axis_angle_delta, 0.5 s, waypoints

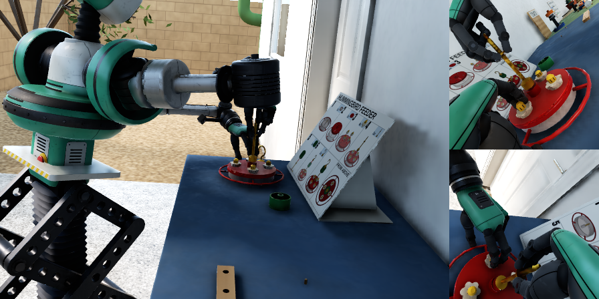R 475 -232 146, 1 1 -100, 100 8 1, 10, tips 15 34 124, 23 58 124, 6 60 125, -10 42 57, -22 41 51. L 520 -169 37, -14 -49 -86, 26 82 -51, 63, tips 16 -11 124, 24 -89 125, 6 -89 125, -10 -43 56, -22 -42 50. Base. Camera -546 -1076 463, 70 66 -27, 70 -71 7

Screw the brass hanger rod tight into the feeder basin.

right position: 0.3 -0.2 -0.2; rotation: -0.01 0.00 -1.00 65.1; gripper: 0.0; thumb: 0.2 1.6 -0.5; index: -0.1 -0.7 -0.2; middle: 0.0 -0.8 -0.3; ring: -0.1 0.1 -0.1; little: 0.0 0.1 -0.1
left position: 0.0 0.0 -0.8; rotation: 0.90 0.43 -0.03 0.6; gripper: 4.8; thumb: 0.0 -0.9 0.0; index: -0.2 0.8 0.0; middle: 0.1 0.9 -0.1; ring: 0.0 0.0 0.0; little: 0.1 0.1 0.1
